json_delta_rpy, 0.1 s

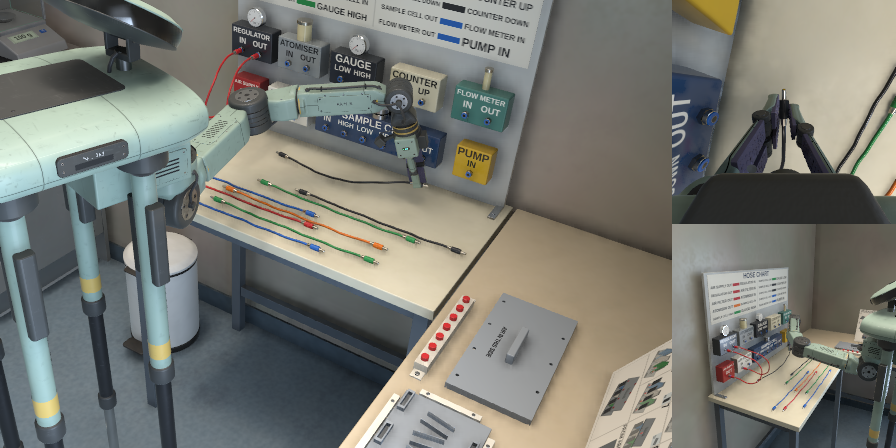R 877 -156 78, 26 -18 -95, -82 -56 -12, 12. Base. Camera -470 -1131 984, 62 57 -54, 71 -70 8

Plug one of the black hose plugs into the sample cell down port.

{"arm": {"position": {"x": -2.1, "y": 5.2, "z": 3.8}, "rotation": {"roll": -0.4, "pitch": 0.2, "yaw": 4.0}, "grip": 0.00}}
